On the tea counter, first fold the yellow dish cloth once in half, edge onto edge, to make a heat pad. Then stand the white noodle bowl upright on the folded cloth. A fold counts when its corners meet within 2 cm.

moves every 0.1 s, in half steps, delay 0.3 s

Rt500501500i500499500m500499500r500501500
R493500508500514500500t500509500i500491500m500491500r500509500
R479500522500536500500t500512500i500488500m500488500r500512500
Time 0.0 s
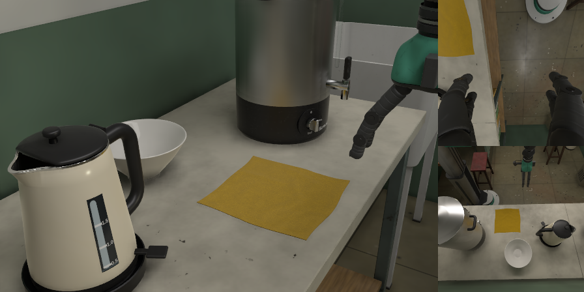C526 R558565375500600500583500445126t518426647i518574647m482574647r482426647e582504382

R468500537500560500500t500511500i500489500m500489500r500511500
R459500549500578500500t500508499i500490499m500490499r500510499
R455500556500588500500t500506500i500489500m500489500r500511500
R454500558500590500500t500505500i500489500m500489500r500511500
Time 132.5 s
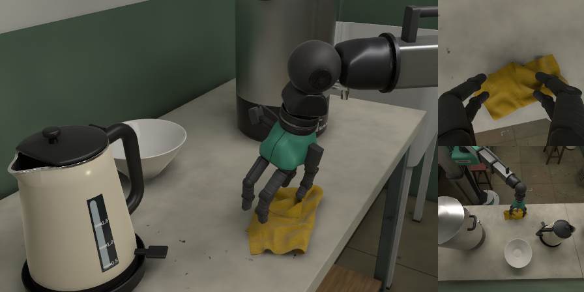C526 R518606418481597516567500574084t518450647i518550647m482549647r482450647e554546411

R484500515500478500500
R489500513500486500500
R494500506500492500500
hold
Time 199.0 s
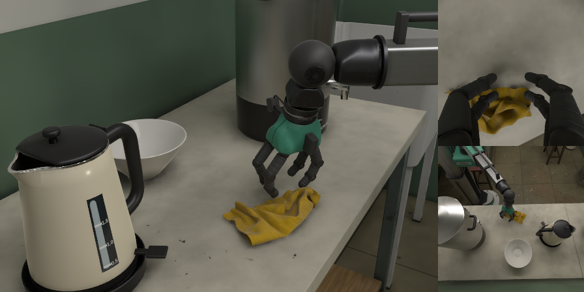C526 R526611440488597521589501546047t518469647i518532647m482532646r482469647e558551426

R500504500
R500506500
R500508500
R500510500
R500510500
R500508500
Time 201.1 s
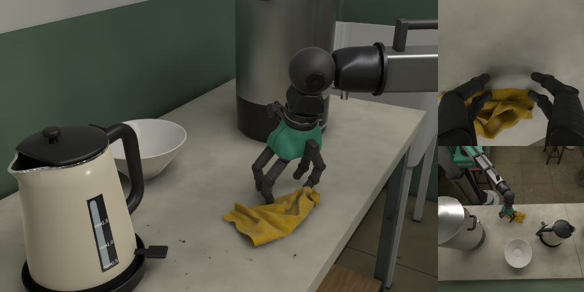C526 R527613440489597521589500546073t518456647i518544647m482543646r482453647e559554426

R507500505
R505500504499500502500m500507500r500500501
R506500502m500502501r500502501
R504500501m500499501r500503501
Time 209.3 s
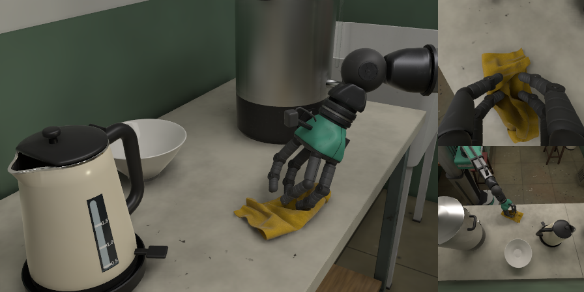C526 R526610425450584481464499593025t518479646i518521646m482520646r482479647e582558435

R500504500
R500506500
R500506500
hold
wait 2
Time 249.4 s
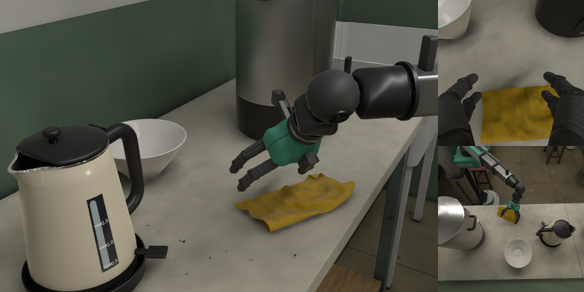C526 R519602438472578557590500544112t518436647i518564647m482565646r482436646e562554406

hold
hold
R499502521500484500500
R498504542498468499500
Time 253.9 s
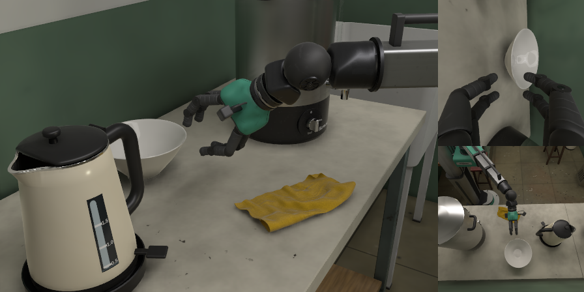C526 R487586447428557540453418532044t518470647i518530647m482530647r482470646e557551422

hold
hold
R500502500
R500510500e499510502
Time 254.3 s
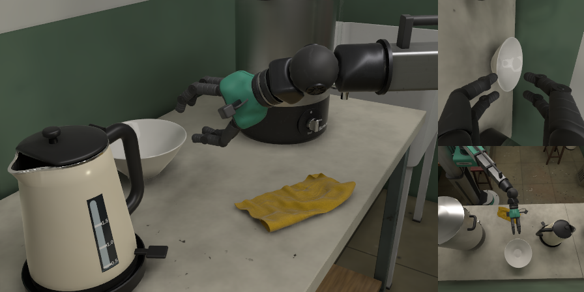C526 R486581446423548542458412523044t518470647i518530647m482530647r482470646e558551421

R500526500e501526503
R500542500e499538502
R500548500e499544502
R500542500e502542501
R500528500e502528501
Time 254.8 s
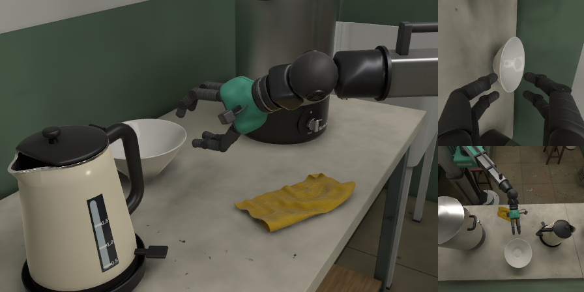C526 R486586446423548542457413523044t518470647i518530647m482530647r482470646e558556421

R500510500
hold
hold
hold
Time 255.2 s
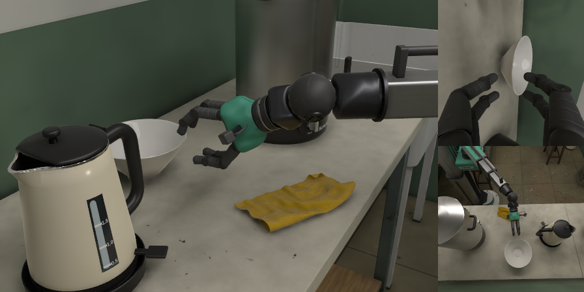C526 R486592446423548542458412523044t518470647i518530647m482530647r482470646e558563421

R489510507498500495500t500503500i500498500m500498500r500502500
R478518513494500492500t500505500i500495500m500495500r500505500
R471524515493500489500t500505500
R471526515492500487500t500505500i500495500m500495500r500504500
R471524515492500487500t500505500i500495500m500495500r500504500
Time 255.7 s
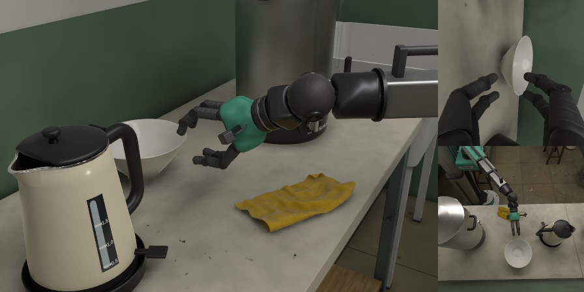C526 R484593447424551541456414524042t518472647i518529647m482529647r482471646e555562423

R473522516493500489500t500505500i500495500m500495500r500504500
R479516512495500490500t500505500i500495500m500495500r500504500
R484514509496500492500t500505500i500495500m500495500r500504500
R490508505498500495500t500505500i500495500m500495500r500504500
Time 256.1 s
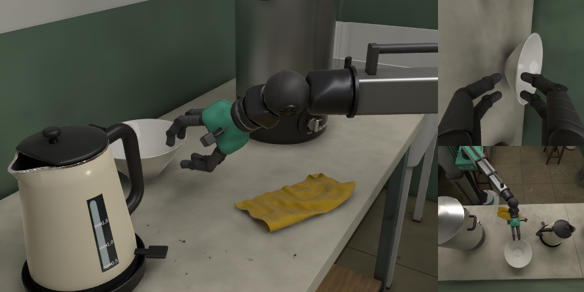C526 R478599451429559538448420529029t518478647i518523647m482523647r482476646e546562427

R492504504499500497500t500505500i500495500m500495500r500504500
R497502501t500505500i500495500m500495500r500504500
Rt500505500i500495500m500495500r500504500
R500500500t500505500i500495500m500495500r500504500
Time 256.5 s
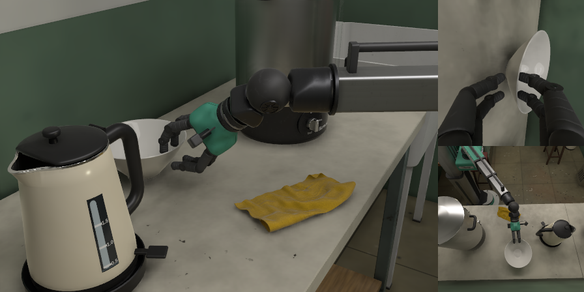C526 R475602452432564537444423531017t518484647i518517647m482517647r482481646e541562429

Rt500505500i500498500m500500499r500504500
Rt500505500i500500499m500500499r500504500
Rt500505500r500504500
Rt500503500r500504500
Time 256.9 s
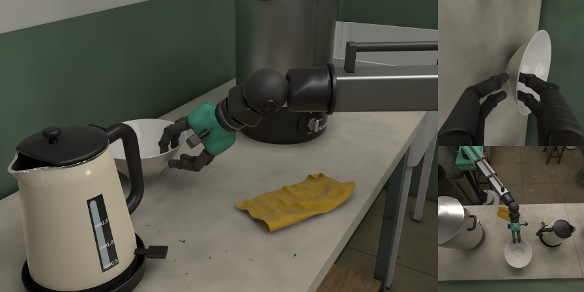C526 R475602453432564537444423531006t518491647i518513647m482513647r482485646e541562429

Rt500501500r500504500
Rr500504500
Ri500501500r500505500
Rr500505500
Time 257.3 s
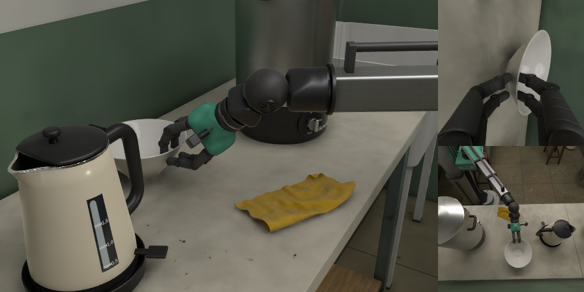C526 R475602452432564537444423531003t518495647i518514646m482514646r482490646e541562429

Rt500510495i500487495m500487495r500512494
Rt500518490i500475488m500476488r500521487
Rt500516492i500479490m500478490r500518489
Rt500517490i500477488m500477488r500520488
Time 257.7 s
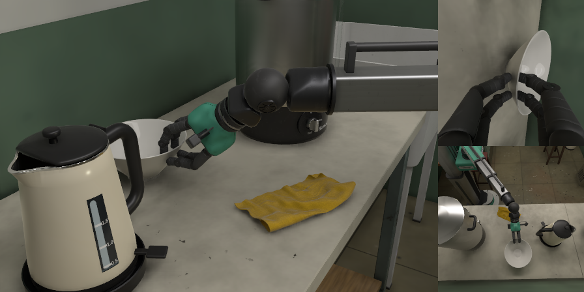C526 R475602452432564537444423531001t518496647i518513646m482513646r482496646e541562429

R500500500500500500500t500518490i500475487m500475487r500521487
Rt500520488i500472484m500472484r500524484
Rt500522486i500469481m500469481r500527481
Rt500523485i500468480m500468480r500528480
hold
Rt500522486r500528481
R502496501
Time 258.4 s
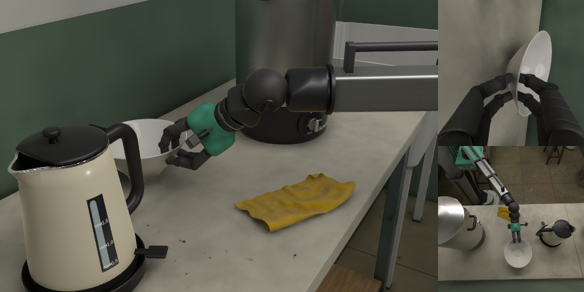C526 R475602452433564536443424531000t519498645i518511645m482511645r482497644e541562429

R502490501502500505500
R504480499505500510500
R504472499507500515500
R504464499510500519500
R503458499510500519500i500466479m500466479r500528481
R506456496510500520500
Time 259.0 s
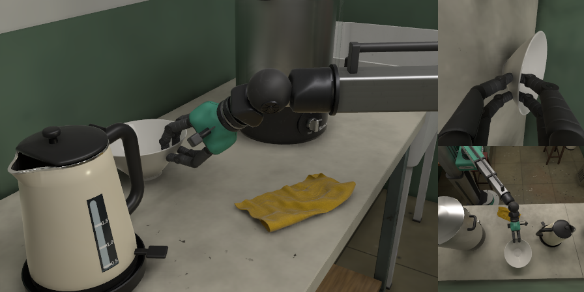C526 R475599453429559538448419529000t519498645i518512646m482512646r482497645e544562428

R518458492512500521500
R533462486510502519500
R538472484508504513500
R533482486
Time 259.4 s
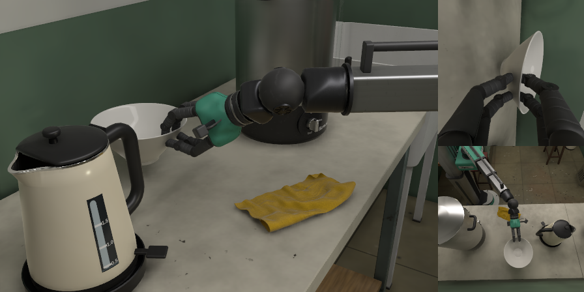C526 R477591452422547542459412523000t519498645i518512646m482512646r482497645e549562426

R520490492
R508494496
R501494498501500503500
hold
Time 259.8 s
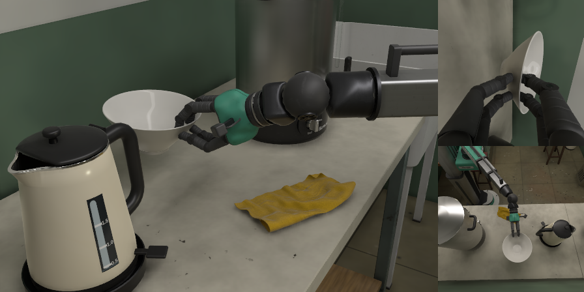C526 R483588449421541545464409521000t519498645i518512646m482512646r482497645e557562422

R503494499t499521487i500466478m500466478r500528482
R518494492503502503500
R538494482
R561494473502504505500
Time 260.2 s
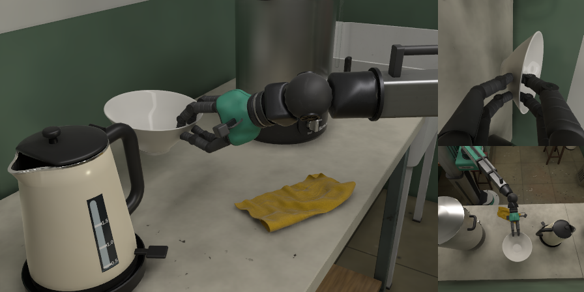C526 R483588449421541545464409521000t519498645i518512646m482512646r482496645e557562422

R573496469501506504500
R577494464501506503500
R576492466
R574494465501504503500
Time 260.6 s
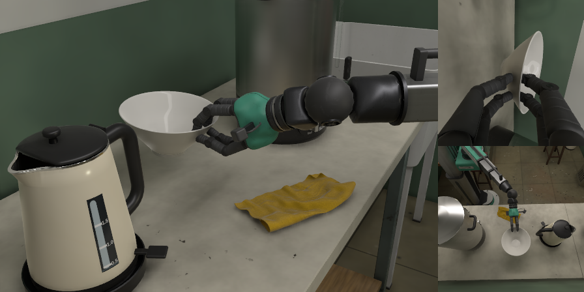C526 R495588444422540547466409522000t518498645i518512646m482512646r482496645e568563416

R576494466501506503500
R574494465501506503500
R576494466501506503500
R576494466502506501500
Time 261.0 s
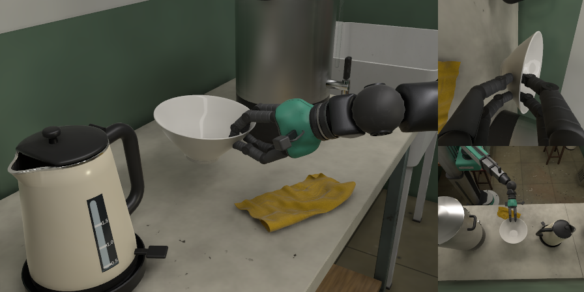C526 R511588436423540550467408522000t518498645i518512646m482512646r482496645e584563408

R576494466502504501500
R574494465499504502500t500520488i500465477m500466477r500527483
R574494465499506502500
R574498465500506500500
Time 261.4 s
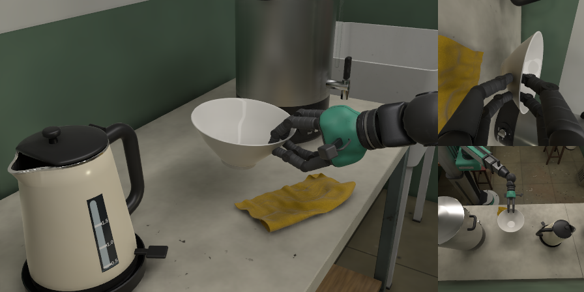C526 R528588428426540553467408524000t518498645i518512646m482512646r482496645e599563400

R571504468500504500500
R553508476499504497500
R533508486498502495500
R513504492
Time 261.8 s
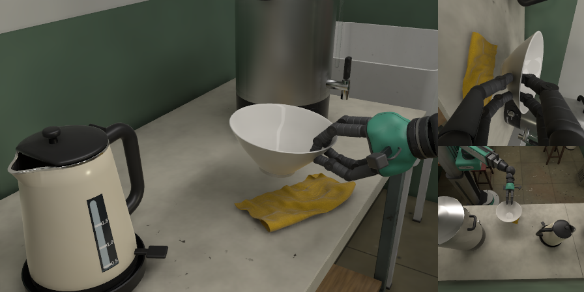C526 R544589421428542555467409526000t519498645i518512646m482512646r482496645e613563394

hold
R500496500501500503500
hold
hold
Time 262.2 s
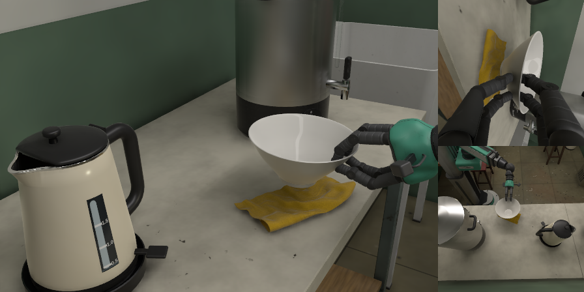C526 R549591419430545555464411528000t519498645i518512646m482512646r482496645e616563392

hold
hold
hold
hold
R502500501500500500500m500465477r500526484
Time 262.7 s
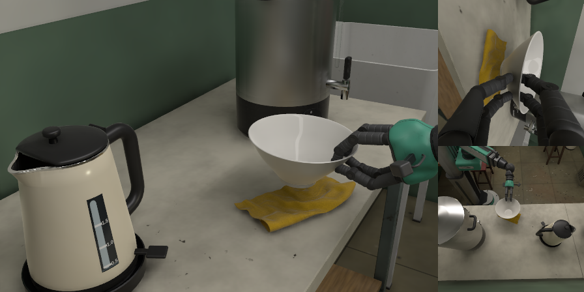C526 R549591419430546555465411529000t519498645i518512646m482512646r482496645e616563393

R502506501499500497500
R500510500497500497500
R500512500496500494500
R500512500496500494500
R500508500497500497500
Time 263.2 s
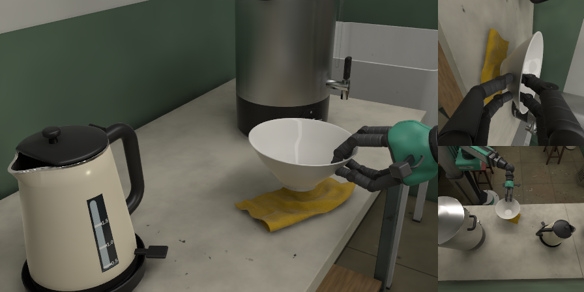C526 R549593419431549554462413531000t519498645i518512646m482511646r482496645e615563393

hold
hold
hold
Rt500519489i500465476m500465476
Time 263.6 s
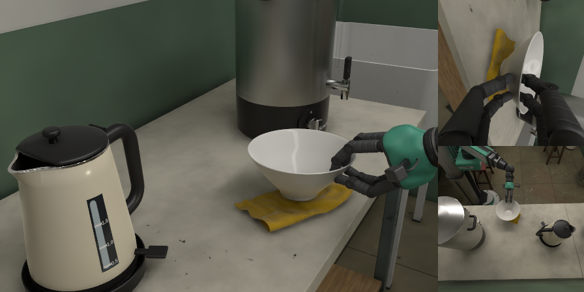C526 R549596419434553552458415534000t519498645i518512646m482511646r482496645e614563394

hold
R502496501
R502498501
R500500500
R501500498
R501502498
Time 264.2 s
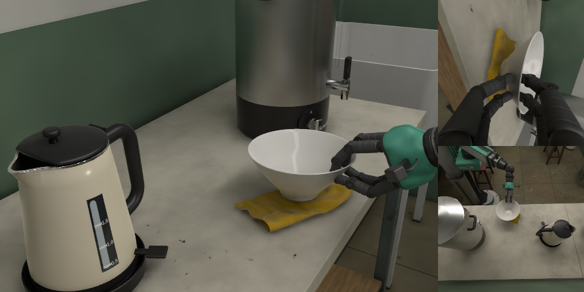C526 R549596419434554552458416534000t519498645i518512646m482511646r482496645e614563394

R502504501
R500504500
R500504500
R501504498
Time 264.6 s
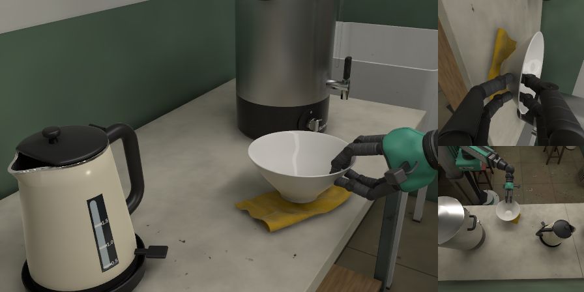C526 R549597419433553552458415533000t519498645i518512646m482511646r482496645e614565394

R502504501
R502502501i501464476r501526485
R500502500
R501502498
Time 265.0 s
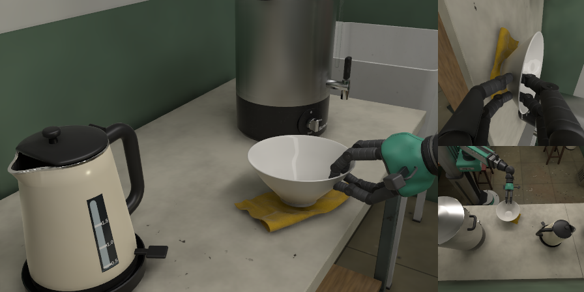C526 R549599419433553552458415533000t519498645i518512646m482511646r482496645e614567394

R503502499
R502498501
hold
R500496500
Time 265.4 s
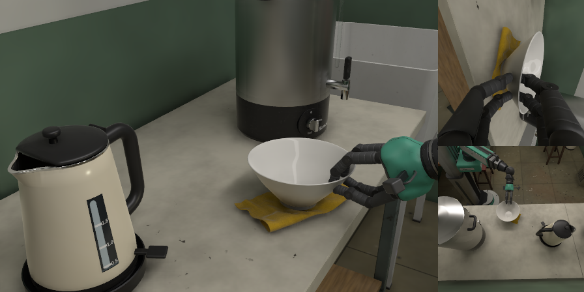C526 R549601419434553552458415534000t519498645i518512646m482511646r482496645e614568394

hold
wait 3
R501498498
R501500498t499519489i501464475m501465475r501525485
R502500501
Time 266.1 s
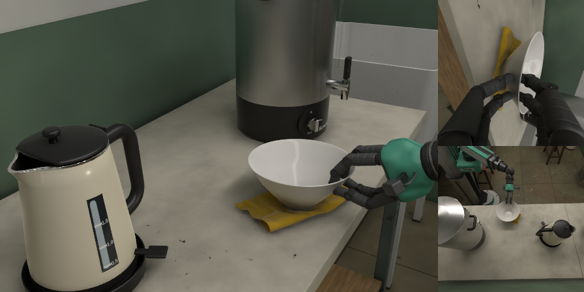C526 R549601419434553552458415534000t519498645i518512646m482511646r482496645e614568394

hold
hold
R500496500
hold
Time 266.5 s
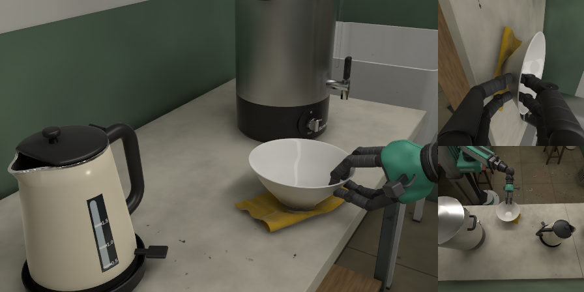C526 R549602419433553552459415533000t518498645i518512646m482511646r482496645e614569394

hold
R500498500500500500500t500510496i500480490m500481490r500514494
R501498498t500499500i500499500m500499500r500501500
Rt500499500i500501500m500501500r500498500
Rt500498500i500503500m500502500r500497500
Rt500497499i500503499m500502499r500496500
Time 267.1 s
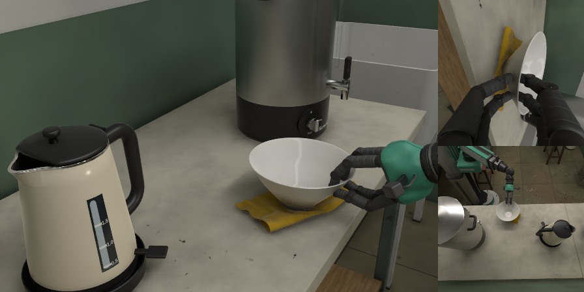C526 R549602419434554552458416533000t519496646i518512646m482511646r482496645e614569394

R503496499t500488500i500508500m500507500r500490501
Rt500479500i500516500m500517499r500482501
R503496497502500501500t500475501i500523501m500526499r500475501
R506494494503500503500t500480500m500519500r500478501
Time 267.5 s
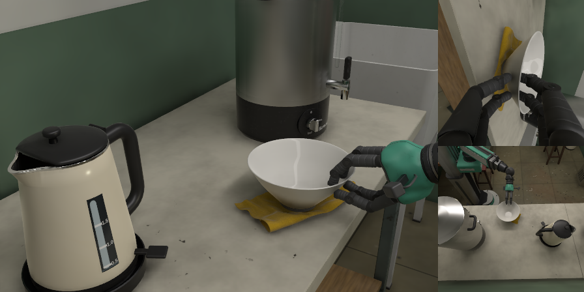C526 R549602419433553552458415533009t519491646i518517646m482516646r482491645e614569394

R512488490504500506500t500489500i500509500m500508500
R521480482507500509500i500501500m500500501
R530472477510500512500
R532468475512500515500
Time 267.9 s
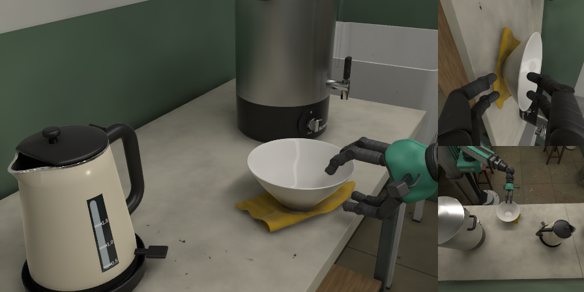C526 R551600418432551553460414532056t518465646i518538647m482538646r482466647e616569392

R532468475510500514500m500499500
R526474480509500512500
R518480485507500509500
R509488493
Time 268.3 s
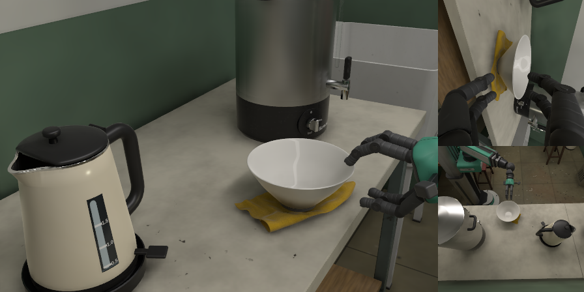C526 R557593412428540557469408525056t518464646i518536647m482536647r482464647e625569387

R503496497
hold
hold
hold
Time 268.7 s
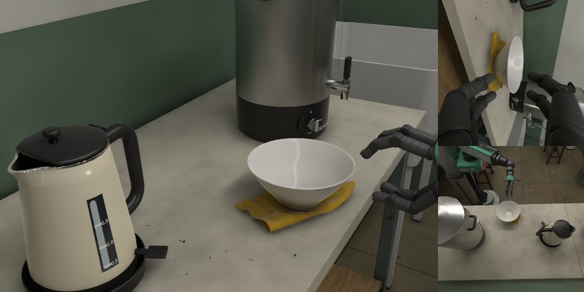C526 R560590410426535558473406522056t518464646i518536647m482536647r482464647e628569385

hold
R500496500
R500484500e498484499
R500466500e498468499
R500452500e501458498
R500444500e501454498
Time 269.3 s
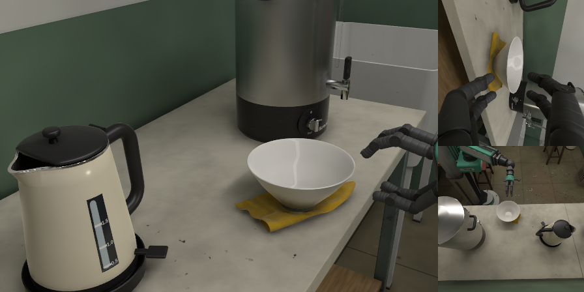C526 R560589410426535558473406522056t518464646i518536647m482536647r482464647e628567385

R500444500e501456498
R500450500e501456498
R500462500e498456499
R500478500e497472501
